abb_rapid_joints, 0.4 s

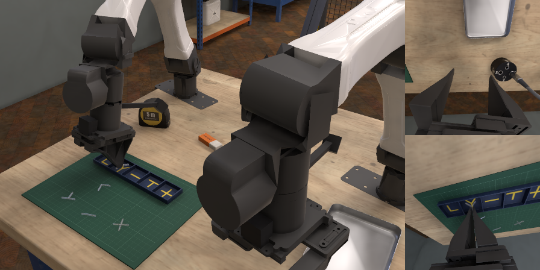R joints 27 23 98 47 95 19, 397 -129 25, 23 2 -97, -12 99 -1, 3. L joints 1 28 72 83 92 0, 399 297 110, -6 4 -100, 2 100 4, 75. Camera 753 484 528, -59 -61 -54, -72 70 0
T_ROB_R: MoveAbsJ [26.8,23.3,97.7,46.6,94.8,19.5], vmax, fine, tool0;
T_ROB_R: g_MoveTo 3.2;
T_ROB_L: MoveAbsJ [1.4,28.2,72.4,82.7,92.1,0.4], vmax, fine, tool0;
T_ROB_L: g_MoveTo 75.0;

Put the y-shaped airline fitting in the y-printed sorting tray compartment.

T_ROB_R: MoveAbsJ [26.8,23.6,98.5,45.5,94.8,19.4], vmax, fine, tool0;
T_ROB_R: g_MoveTo 1.4;
